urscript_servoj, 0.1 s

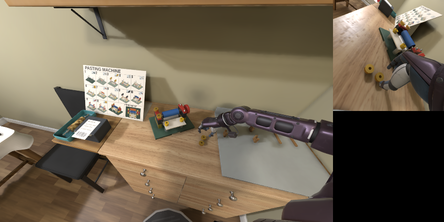R joints 96 77 -115 108 105 -38 -33, 442 -270 45, 1 0 -100, 61 79 1, 25, tips 12 14 105, 13 66 106, 5 36 62, -8 34 55, -18 33 50. Torso joints 699. Base. Camera 132 -17 526, 72 -12 -68, -16 -99 0
servoj([1.6794, 1.3444, -2.0088, 1.8854, 1.8400, -0.6589, -0.5770])
rq_move(177)
set_thumb([0.012, 0.014, 0.105])
set_index([0.013, 0.066, 0.106])
set_middle([0.005, 0.036, 0.062])
set_ring([-0.008, 0.034, 0.055])
set_little([-0.018, 0.033, 0.050])
set_torso([0.699])
set_base([0.000, 0.000, 0.0000])

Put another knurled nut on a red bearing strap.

servoj([1.6544, 1.3414, -2.0143, 1.8786, 1.8390, -0.6330, -0.5917])
set_thumb([0.012, 0.013, 0.105])
set_ring([-0.008, 0.034, 0.054])
set_base([0.000, 0.000, -0.0004])
